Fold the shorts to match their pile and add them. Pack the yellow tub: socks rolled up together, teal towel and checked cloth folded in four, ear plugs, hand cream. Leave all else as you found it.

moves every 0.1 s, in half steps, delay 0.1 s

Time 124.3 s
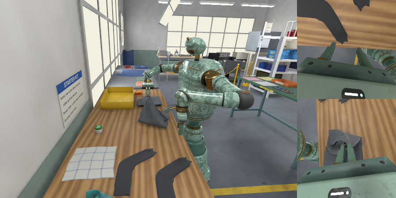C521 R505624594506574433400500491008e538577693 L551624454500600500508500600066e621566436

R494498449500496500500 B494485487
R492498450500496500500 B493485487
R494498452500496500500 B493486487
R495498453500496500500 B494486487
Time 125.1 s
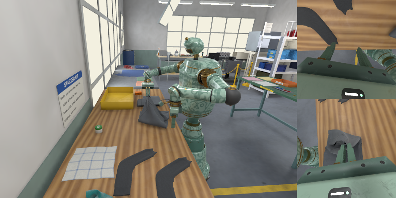C521 R505624594506574433400500491008e533585696 L544624472500600500515500599066e613566448

R497498470 B496491492
R495498477500498500500e482498481 B497492493
R497498481500498500500e485496484 B497494495
R499500484 B498496496
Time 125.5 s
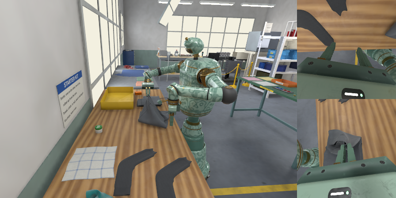C521 R505624594506574433400500491008e532586697 L543624479500600500518500598066e610566453

R501498489 B499497497
hold
hold
hold
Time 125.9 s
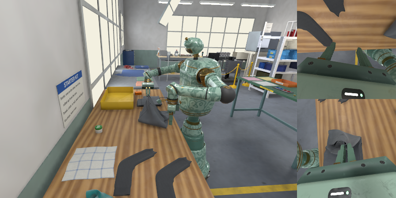C521 R505624594506574433400500492008e532586697 L542624481500600500518500598066e609566454

hold
hold
R499504511497500500500 L493498522500508500497
R499510520494500500500 L485498540500518500504
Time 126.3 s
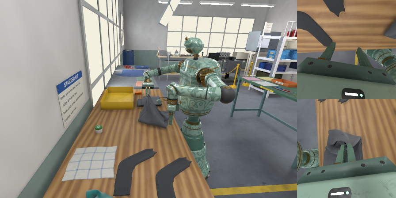C521 R505624594506574433400500492008e532586697 L542624480500600500518500598066e609566454

R498512524492500500500 L482498549500522500500
R498512524492500500500 L482500552500522500496
R499512525492500500500 L482500552500522500500
R499514525492500500500 L484500550500522500497
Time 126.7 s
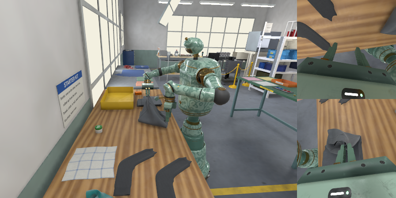C521 R504626599506570429400500492008e536588701 L538624490500600500533500594056e601570455

R499514525490500498500 L483500553500524500500
R498514524490500498500 L481498556500526500496
R498516524492500500500 L481498556501526501500
R499518525492498500500 L482500557501526501496
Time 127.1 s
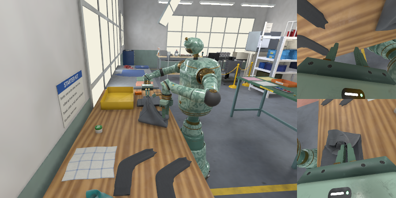C521 R504630604507565424400500492008e542590705 L534624502500600500549500587049e591573457

R499518525489500499500 L482500557500526500500
R499518525489500499500 L480498559500526500497
R497520527492500500500 L480498559500528500500
R499520525492500500500 L482500557500528500496
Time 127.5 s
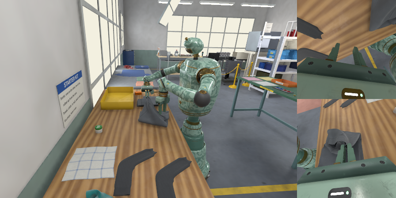C521 R504634609507559420400500491008e546592708 L530624514500600500566500576042e579576462

R499520523490500498500 L483500556501528501500
R499522523490500498500 L483502556501528501496
R499522523492500500500 L483502553500526500500
R499520523492500500500 L483502553500526500497
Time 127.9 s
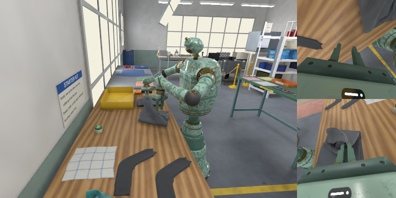C521 R503639615508553416400500491008e550595710 L526624527500600500580500560034e568579469

R498520521492500500500 L485502552500526500500
R499522520493500498500 L487502548501524501497
R499520517494500500500 L487502545501524501500
R501520516493500501500 L488504543500524500497
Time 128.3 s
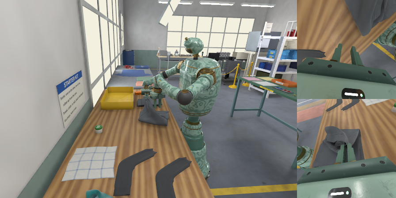C521 R503643619508548413400500491008e553597710 L522625538500600500590500543028e559580477

R499520517492500500500 L488504543500522500500
R498520515493500498500 L490504542501522501497
R499518514494500500500 L490504539501522501500e477516534
R501516513494500500500 L491502535500520500500e480518534
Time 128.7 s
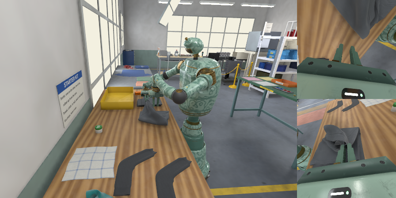C521 R502648623508543410400500491008e555600710 L519626548500600500596500527022e552582484

R500510508 L493500522e489508518
R500504503
hold
L501500499
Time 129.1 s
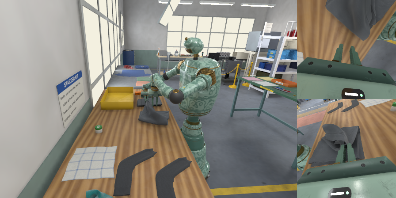C521 R502650625508541409400500491008e556602709 L518627553500600500598500518022e549584489

hold
hold
hold
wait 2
R500506508497500500500 L502500514503502503513
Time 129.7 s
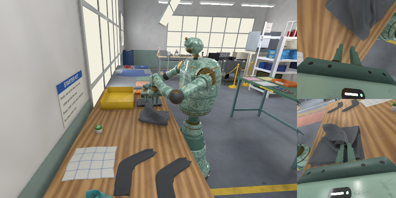C521 R502650625508541409400500491008e556602709 L518627553500600500598500518022e549584489

R498512515 L504500531506502503527
R498516518497500500500 L505500538507500502500
R498518518497500500500e507516493 L505498541508500500516
R496516520497500500500e509520492 L505498541508500500500
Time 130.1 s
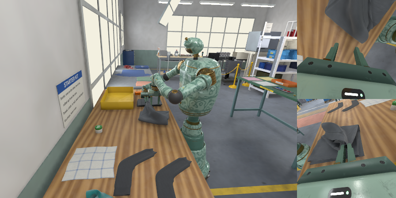C521 R502653628508539408400500491008e556603709 L518627559499600504598500517063e548585491

R498516521497500500500e509516492 L505500544507500502517
R498516521e506514492 L505500544504500502500
R498516518e505512493 L507500543503500500514
R496514517e503512494 L508500541
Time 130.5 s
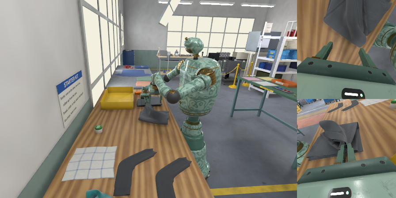C521 R501657632508537408400500491008e558607707 L519627569498600508598500517096e545587497

R496512517e503510494 L505498538501500501513
R498512515e505510493 L504498537
R499508514e505508493 L506498533
R500504508 L503498519
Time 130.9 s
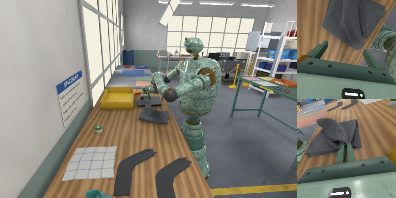C521 R500660635508537408400500491008e559609705 L520627577498600509598500518110e542587504

hold
L500500500
hold
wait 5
R502492496
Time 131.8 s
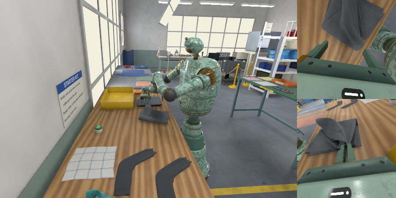C521 R500660636508538408400500491008e559610705 L520627578498600509598501518110e542587506

R502484490e504504502
R502480490e507506502
R502482490e506504500
R502488493
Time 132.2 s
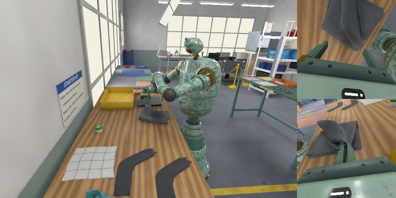C521 R500657634508538408400500491008e560610705 L520627578498600509598501518110e541587506

hold
hold
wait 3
R500498500 L501500499500500500495
R502492496504500499500 L505498482503502500500
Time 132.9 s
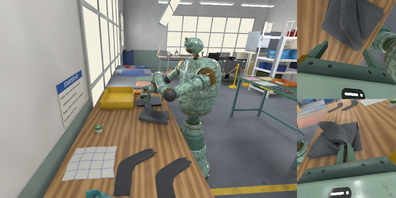C521 R500656634508537408400500491008e560610705 L520627578498600509598501518110e541587506

R505484490508500500500 L509498462506502500488
R506480486510500502500 L509498451508502500500
R506478483511500501500 L509500451508502500481e536520448
R506476483511500501500 L509500451508502500500e539520451
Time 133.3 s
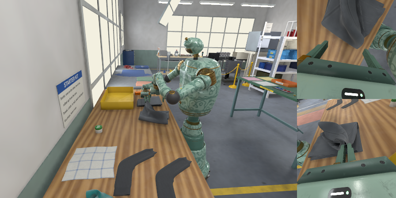C521 R501653631508543410400500491008e560608707 L522627570497599514599500516109e545589498

R506476483513500502500 L509500448508504500488e542516448
R508476482513500502500 L510498445508504500500e545514445
R509472478511500501500 L511498444510502502493
R508470476514500501500 L511498444511502501500
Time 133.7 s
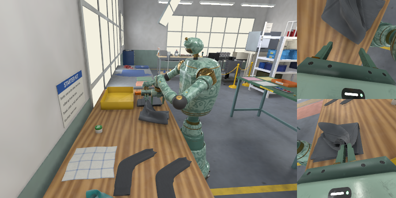C521 R503648627507552415400500491008e559604710 L524626559497598520599500514076e555593487

R507468475514500501500 L511500444511504501492
R508468473517500501500 L510502442511502501500
R508468473518500502500 L510506442514500501493
R510466472518500502500 L511510444514500501500
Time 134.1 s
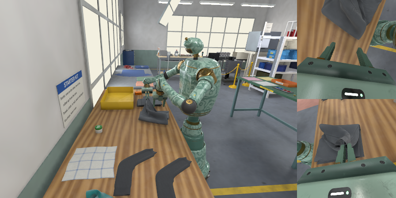C521 R504642622507562422400500491008e556600711 L526627546496596529599500512061e567594475

R510466469520500501500 L511514447514500501494
R507466469520500501500 L509516451515500502500e568510470
R507466469517500501500 L509518451513500502494e565508476
R508468471517498501500 L508520452513498502500
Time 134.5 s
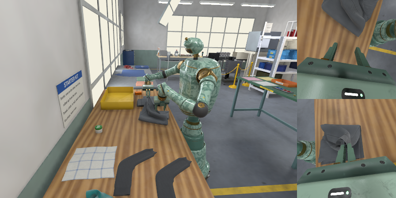C521 R506635615506573432400500492008e550596709 L528630534495592540599500512049e582596467

R508468471517498501500 L508520455513498502495
R508468471515500502500 L509520457511500501500
R507470472513500502500 L507518461510500502500
R505480482508500500500 L504512478
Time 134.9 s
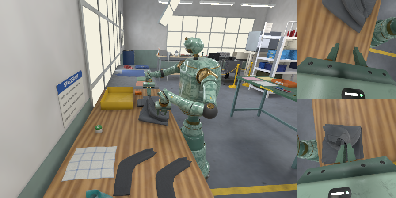C521 R507628609505580441400500491008e542593704 L530634524494588548599500512045e594595463

L502504493
L500500500500500500500
hold
hold
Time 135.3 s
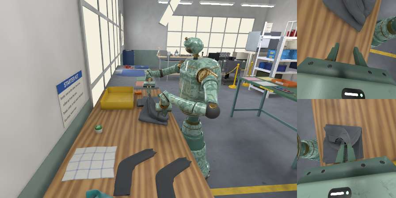C521 R507626607505582443400500491008e539592701 L530636522494587549599500512045e598595462

hold
L501498501 B501505500
B502515500
B504525500
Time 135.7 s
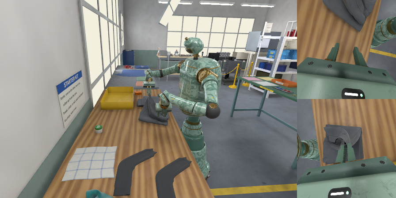C521 R507626606505582443400500491008e539592701 L530635521494587549599500512045e598595461

B505535500
B506544500
B507551500
B508555500
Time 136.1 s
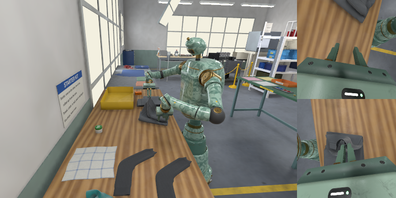C521 R508626589505582443400500491008e539592686 L531635504494587549599500512045e598595446

B509556500
B509556500
B508553500
B507548500
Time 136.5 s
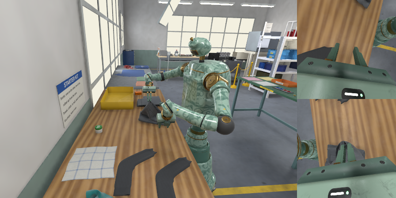C521 R508626564505582443400500491008e539592662 L531636479494587549599500512045e598595422

B505540500
B504531500
B503520500
B502509500
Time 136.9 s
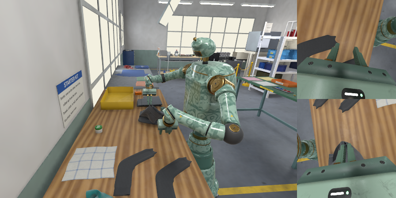C521 R508626548505582443400500491008e540592644 L531636463494587549599500512045e599595404

hold
hold
hold
hold
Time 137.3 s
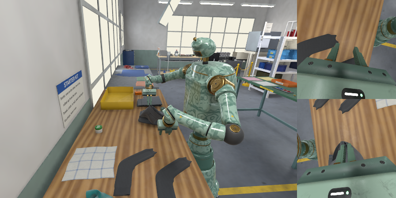C521 R508626547505582443400500491008e540592641 L531635462494587549599500512045e598595402

hold
hold
hold
hold
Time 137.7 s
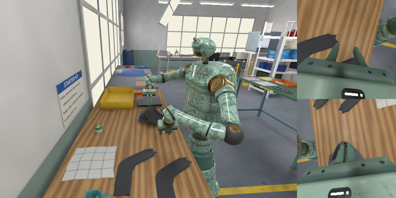C521 R508626547505582443400500491008e540592641 L531635462494587549599500512045e598595402

hold
hold
hold
R503502492508500500500
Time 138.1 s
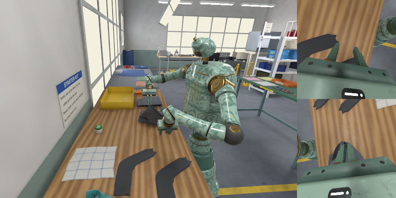C521 R508626547505582443400500491008e540592641 L531635462494587549599500512045e598595402

R505506482518500502500
R505510476524500502500
R505512473525500501500
R505514476527500503500
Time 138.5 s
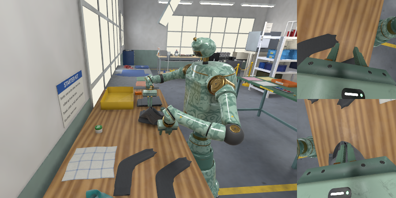C521 R509628543504589455400500491008e535591636 L531636462494587549599500512045e598595402

R505516476527500503500
R505518473527500503500
R504520472527502503500
R503524473525502501500
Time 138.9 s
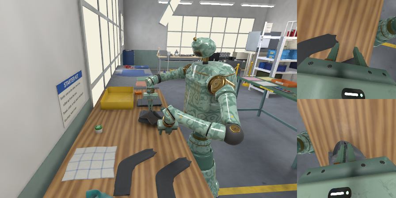C521 R510632538502596474400500491008e526589624 L531635462494587549599500512045e598595402

R504526475523500501500
R504528478521500502500
R502528479518500502500
R502528479518500502500
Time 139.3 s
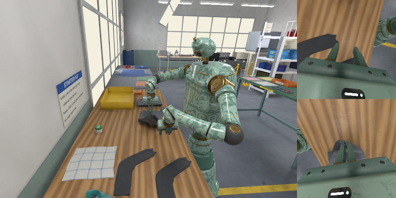C521 R510638532501600491400500491008e520587611 L531635462494587549599500512045e598595402

R502526482515500502500
R503516489510500502500
hold
hold
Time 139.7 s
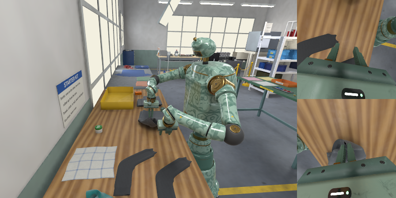C521 R511643529500600500400500491008e518587601 L531636462494587549599500512045e598595402

hold
R500498500
L505502512499500499509
L510504532496498498500
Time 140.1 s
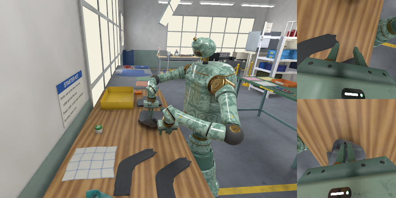C521 R511642529500600500400500491008e518587601 L531636462494587549599500512045e598595402

L515506549494498500511
L519506556493498501500
L520506558492498500512
L520508560493498498500
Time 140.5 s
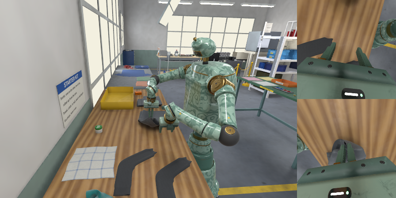C521 R511642529500600500400500491008e518587601 L534637473493589545599501514077e595598404

L520510563493498498513
L521508565492498500500
L521508562492498500511
L520508558493498498500
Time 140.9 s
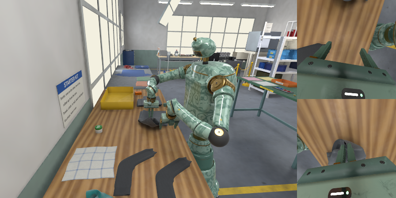C521 R511642529500600500400500491008e518587601 L538639487493592539599500516101e588603410

L519506556493498498509
L518506552493498498500
L512504537494498500500e475520531
L508502517
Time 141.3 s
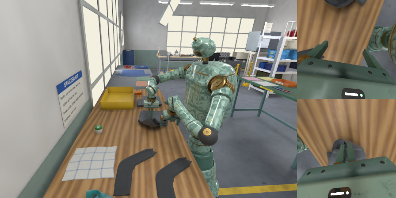C521 R511642529500600500400500491008e518587601 L542641498494594534598500518110e579608417

hold
hold
hold
L503504524499500499500
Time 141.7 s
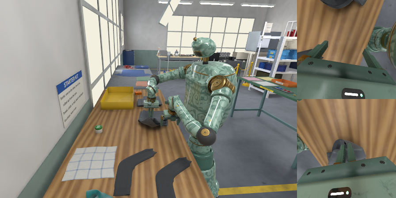C521 R511642529500600500400500491008e518587601 L542641500494594534598500518110e578609419

L506510546496498498500
L507514556494496500500
L509514560494496500500
L511514563493496498500
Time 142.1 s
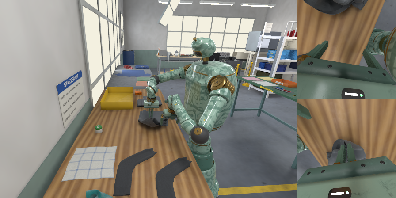C521 R511642529500600500400500491008e518587601 L544644509494595531598500520110e572612426

L510516564493496498500
L510516567493496498500e467518571
L510516567494496500500
L510514564494498500500
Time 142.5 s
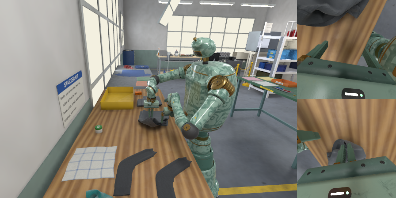C521 R511642529500600500400500491008e518587601 L546648524495597525597499523110e564616440

L509514560494498500500
L507514556494496500500
L508512550496496498500
L506506530
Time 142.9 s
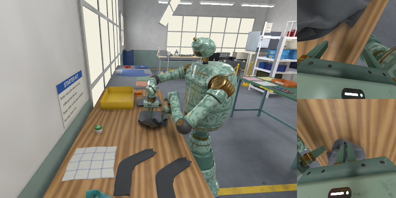C521 R511642529500600500400500491008e518587601 L547651537495598521597500525110e558617455

L504500510
hold
hold
hold
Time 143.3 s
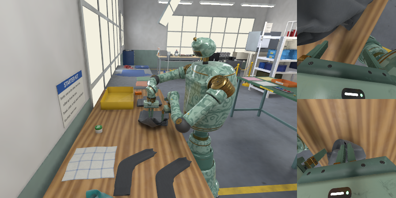C521 R511642529500600500400500491008e518587601 L548651539495598520597499526110e557617459

hold
R502510493503500500500 L502484487497506500497e493492495
R502520487506500500500 L505470476494510500490
R502522485508500500500 L506466471493512501496
R502522485508500500500 L506466471492512500500
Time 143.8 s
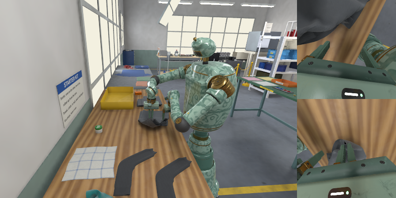C521 R511645528500600502400500491008e518588599 L548648537496598519598500522100e556615457

R502524485508500500500 L507466469493514498495
R502524485508500500500 L507466466493514498490
R502524485510500502500 L504466463492514500500
R503524486510500502500 L505468461490514498495e483464478
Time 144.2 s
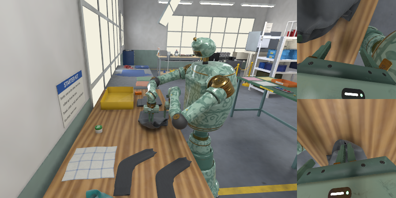C521 R511650525500600509400501491008e519589591 L549641530498599515599501512092e550607453

R503526486510500502500 L506470459492516497500
R502526487510500502500 L506474456493518498491
R502524487508500500500 L505476455493520501500
R502524487508500500500 L504478453493522501492
